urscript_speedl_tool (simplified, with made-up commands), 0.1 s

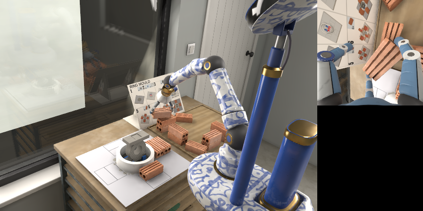R 73 810 1548, -14 86 48, 24 50 -83, 116, tips 0 -54 147, 65 32 149, -65 33 149. Base. Camera 984, 3 46 89, 100 -7 0

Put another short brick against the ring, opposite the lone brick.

speedl(in_tool([-0.242, 0.095, -0.064, 0.00, -0.18, -0.32]), a=5)
rq_move(73)
set_thumb([0.000, 0.000, 0.000])
set_index([0.000, 0.000, 0.000])
set_middle([0.000, 0.000, 0.000])
set_base([0.000, 0.000, 0.00])
